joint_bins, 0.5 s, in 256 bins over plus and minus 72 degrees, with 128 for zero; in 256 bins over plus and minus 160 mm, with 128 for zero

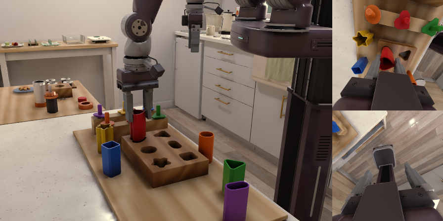R joints -22 9 21 135 0 16 22, 284 -98 241, 0 0 -100, 0 -100 0, 94. L joints 17 45 25 84 0 26 -82, 464 316 120, 0 0 -100, -91 -42 0, 41. Torso joints 834. Base. Camera 406 1091 397, -2 -95 -32, -100 2 1

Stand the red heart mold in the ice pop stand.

128 128 128 128 128 128 128 255 128 135 130 124 129 123 127 91 128 128 128 128
